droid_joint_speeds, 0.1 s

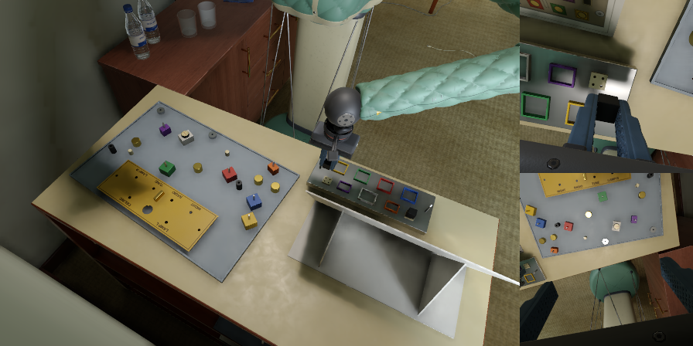R joints 115 35 -94 100 -68 97 -114, 736 -80 1365, 0 0 -100, 0 -100 0, 110. L joints 94 64 -116 123 78 -70 64, 612 330 924, 1 0 -100, 6 -100 0, 20. Torso joints 762. Camera 1184 457 1660, -49 -30 -82, -53 85 1

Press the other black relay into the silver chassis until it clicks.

[0.00, 0.00, 0.00, 0.00, 0.00, 0.00, 0.00, 0.00, -0.14, 0.01, -0.03, -0.09, -0.12, 0.12, -0.04, 1.00, 0.000]
